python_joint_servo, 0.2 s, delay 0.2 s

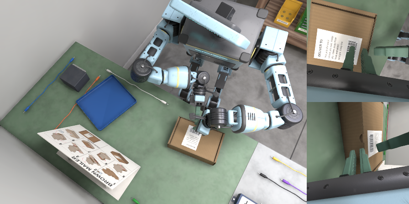R joints 122 11 -106 129 28 -92 19, 450 42 75, 80 25 -54, 53 14 84, 10. L joints 118 31 -80 99 98 -81 -22, 511 54 113, 1 -34 -94, -100 1 -1, 16. Torso joints 383. Base. Camera 908 50 1232, -36 -20 -91, -40 92 -5
right.servo_j([2.132, 0.184, -1.847, 2.256, 0.481, -1.606, 0.338])
right.gripper.move(0.010)
left.servo_j([2.064, 0.532, -1.398, 1.729, 1.710, -1.410, -0.386])
left.gripper.move(0.016)
torso.move(0.383)
base.move(0.000, 0.000, 0.000)

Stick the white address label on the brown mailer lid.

right.servo_j([2.251, 0.629, -1.676, 2.410, 0.871, -1.204, 0.031])
right.gripper.move(0.045)
left.servo_j([2.097, 0.670, -1.352, 1.694, 1.797, -1.502, -0.535])
left.gripper.move(0.045)
torso.move(0.384)
